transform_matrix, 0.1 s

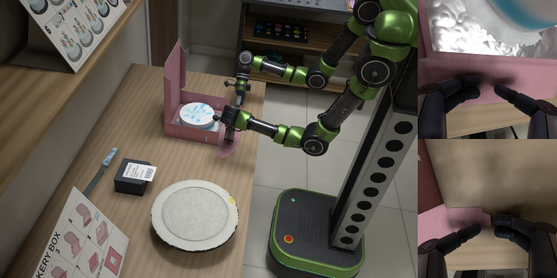R 534 -186 1, -1 4 -100, 3 -100 -4, 18, tips 0 -18 129, 12 17 130, -12 17 131. L 528 44 5, 1 -20 -98, 3 -98 20, 20, tips 0 19 129, 12 -18 130, -12 -18 130. Base. Camera 360 1401 1221, 14 -72 -68, -97 -24 5
right matrix: 0.999 0.031 -0.007 0.534 0.031 -0.999 0.041 -0.186 -0.006 -0.041 -0.999 0.001; gripper: 0.018; thumb: 0.000 -0.018 0.129; index: 0.012 0.017 0.130; middle: -0.012 0.017 0.131
left matrix: 1.000 0.025 0.010 0.528 0.027 -0.980 -0.197 0.044 0.005 0.198 -0.980 0.005; gripper: 0.020; thumb: 0.000 0.019 0.129; index: 0.012 -0.018 0.130; middle: -0.012 -0.018 0.130
base: 0.000 0.000 0.000

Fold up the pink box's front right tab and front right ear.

right matrix: 0.999 0.031 -0.008 0.534 0.031 -0.999 0.039 -0.178 -0.007 -0.039 -0.999 -0.003; gripper: 0.019; thumb: 0.000 -0.019 0.129; index: 0.012 0.018 0.130; middle: -0.012 0.018 0.131
left matrix: 1.000 0.025 0.006 0.526 0.026 -0.978 -0.209 0.044 0.001 0.209 -0.978 -0.006; gripper: 0.028; thumb: 0.000 0.019 0.130; index: 0.012 -0.026 0.135; middle: -0.012 -0.025 0.136
